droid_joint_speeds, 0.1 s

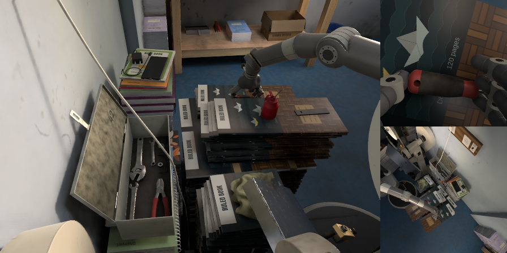R joints -32 86 -10 42 -15 43 108, 788 327 568, 32 -4 -95, 9 -99 8, 91, tips 0 -58 176, 30 45 178, 0 56 178, -30 56 178. Torso joints 664. Camera -309 726 1421, 72 -7 -69, -9 -100 0

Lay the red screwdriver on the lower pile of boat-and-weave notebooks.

[-0.02, -0.14, 0.00, 0.18, 0.01, -0.06, 0.02, 0.50, 0.000, 0.000, 0.000, 0.000, 0.000, 0.000, 0.000, 0.000, 0.000, 0.000, 0.000, 0.000, -0.003]
